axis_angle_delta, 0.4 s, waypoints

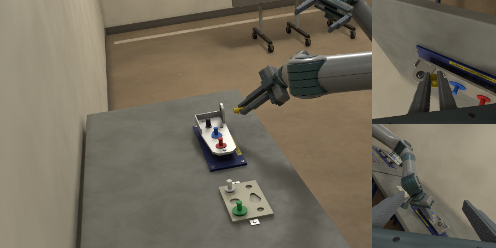R 364 -431 337, 65 76 -7, 72 -58 38, 128. L 640 -259 102, 74 -24 -62, -22 79 -57, 14. Base. Camera 700 1313 817, 8 -90 -43, -99 -3 -12

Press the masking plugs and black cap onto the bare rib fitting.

right position: 0.0 -0.2 -0.1; rotation: -0.02 -0.99 0.11 0.1
left position: 2.1 -5.2 -1.3; rotation: 0.68 -0.38 -0.63 4.8; gripper: 0.0
